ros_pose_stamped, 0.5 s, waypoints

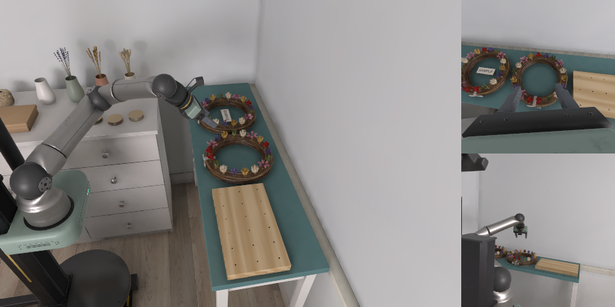R 642 145 254, 65 15 -74, 23 -97 0, 70. Base. Camera 541 -793 928, 14 73 -67, 98 -17 2
pose: {position: {x: 0.6425, y: 0.1448, z: 0.2543}, orientation: {x: -0.927, y: -0.110, z: -0.357, w: 0.041}}
gripper: {position: 0.0701}
base: {forward: 0.0000, left: 0.0000, turn_left: 0.000}

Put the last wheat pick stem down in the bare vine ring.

finished: true
